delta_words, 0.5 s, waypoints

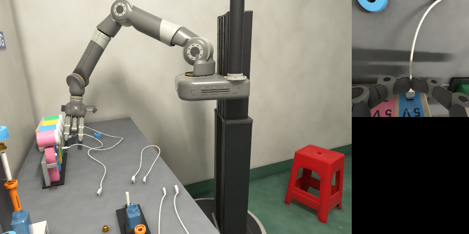R -531 415 1149, -16 97 -17, 38 -10 -92, 0, tips 0 -11 158, 30 123 159, 0 9 161, -30 125 156. Base. Camera 462, -1 28 96, 100 4 0

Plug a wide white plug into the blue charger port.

R left 6 near 4 cw 1t500507496i500504496m500486492r500499500 B500500500
